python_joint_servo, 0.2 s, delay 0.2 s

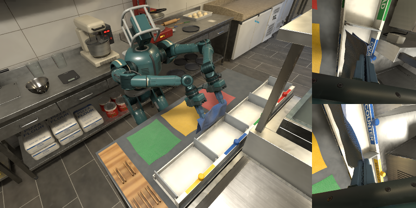R joints 111 17 -108 73 -97 65 149, 655 -81 201, 58 0 -82, 82 1 58, 2. L joints 107 19 -101 73 -101 70 147, 655 87 201, 57 0 -82, 82 0 57, 2. Torso joints 355. Base. Camera 1043 -642 876, -62 43 -65, 63 77 -9
right.servo_j([1.945, 0.303, -1.883, 1.270, -1.695, 1.141, 2.595])
right.gripper.move(0.002)
left.servo_j([1.871, 0.335, -1.756, 1.268, -1.769, 1.217, 2.569])
left.gripper.move(0.002)
torso.move(0.355)
base.move(0.000, 0.000, 0.000)

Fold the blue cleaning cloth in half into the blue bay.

right.servo_j([1.914, 0.264, -1.946, 1.197, -1.844, 0.980, 2.667])
right.gripper.move(0.004)
left.servo_j([1.843, 0.299, -1.816, 1.198, -1.916, 1.050, 2.626])
left.gripper.move(0.004)
